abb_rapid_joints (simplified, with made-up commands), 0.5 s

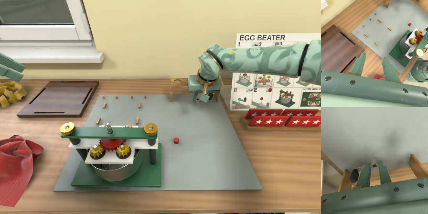R joints 115 21 -118 72 -105 68 33, 679 -154 890, 34 0 -94, 1 100 1, 21. L joints 136 72 -107 89 153 -93 -16, 540 367 1090, 29 -53 -80, -88 -48 0, 42. Torso joints 238. Base. Head 0 42. Camera 194 0 1279, 74 0 -67, 0 -100 0
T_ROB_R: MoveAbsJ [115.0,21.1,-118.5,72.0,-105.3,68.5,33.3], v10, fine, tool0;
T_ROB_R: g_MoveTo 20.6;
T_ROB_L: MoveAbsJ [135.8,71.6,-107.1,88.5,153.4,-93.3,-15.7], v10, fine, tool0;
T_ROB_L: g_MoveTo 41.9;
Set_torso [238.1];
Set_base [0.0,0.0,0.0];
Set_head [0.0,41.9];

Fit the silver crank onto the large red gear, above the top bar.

T_ROB_R: MoveAbsJ [124.3,21.1,-117.2,86.7,-107.1,75.7,44.8], v200, fine, tool0;
T_ROB_R: g_MoveTo 10.9;
